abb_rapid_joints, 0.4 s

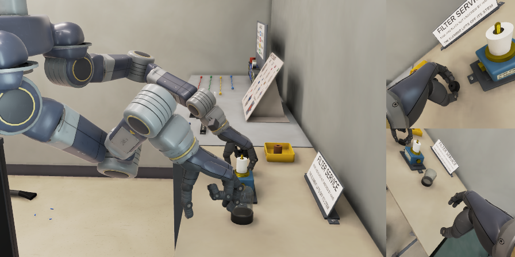R joints -44 57 70 121 -26 -113 -66, 442 -199 123, 1 1 -100, 93 38 1, 66, tips 15 6 124, 24 87 125, 6 88 125, -10 40 66, -22 39 60. L joints 54 83 -106 94 49 -50 59, 557 242 17, 0 0 -100, -100 -2 0, 31, tips 15 -25 124, 24 -70 125, 6 -71 124, -10 -40 66, -21 -39 60. Torso joints 576. Base. Camera 401 -905 491, 2 96 -28, 100 -2 -1
T_ROB_R: MoveAbsJ [-44.1,56.6,69.9,120.6,-26.1,-112.5,-66.4], vmax, fine, tool0;
T_ROB_R: g_MoveTo 66.4;
T_ROB_R: Set_thumb [14.7,5.9,124.2];
T_ROB_R: Set_index [24.0,87.1,125.5];
T_ROB_R: Set_middle [6.0,87.5,125.3];
T_ROB_R: Set_ring [-9.8,40.3,66.1];
T_ROB_R: Set_little [-21.6,39.2,59.6];
T_ROB_L: MoveAbsJ [54.1,82.6,-106.3,94.1,48.6,-50.4,58.9], vmax, fine, tool0;
T_ROB_L: g_MoveTo 30.9;
T_ROB_L: Set_thumb [15.2,-24.7,123.9];
T_ROB_L: Set_index [23.6,-70.3,124.9];
T_ROB_L: Set_middle [6.2,-70.9,124.4];
T_ROB_L: Set_ring [-9.9,-40.3,65.8];
T_ROB_L: Set_little [-21.0,-39.4,59.5];
Set_torso [575.7];
Set_base [0.0,0.0,0.0];

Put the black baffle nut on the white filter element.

T_ROB_R: g_MoveTo 66.5;
T_ROB_R: Set_thumb [14.8,6.0,124.2];
T_ROB_R: Set_index [24.0,87.3,125.5];
T_ROB_R: Set_middle [6.0,87.7,125.3];
T_ROB_R: Set_ring [-9.9,40.2,65.6];
T_ROB_R: Set_little [-21.2,38.6,58.8];
T_ROB_L: MoveAbsJ [54.2,82.6,-106.2,94.2,48.6,-50.4,58.9], vmax, fine, tool0;
T_ROB_L: g_MoveTo 21.4;
T_ROB_L: Set_thumb [15.1,-28.6,123.4];
T_ROB_L: Set_index [23.5,-67.3,124.5];
T_ROB_L: Set_middle [6.2,-68.4,124.1];
T_ROB_L: Set_ring [-10.3,-40.2,65.3];
T_ROB_L: Set_little [-21.1,-39.5,59.1];
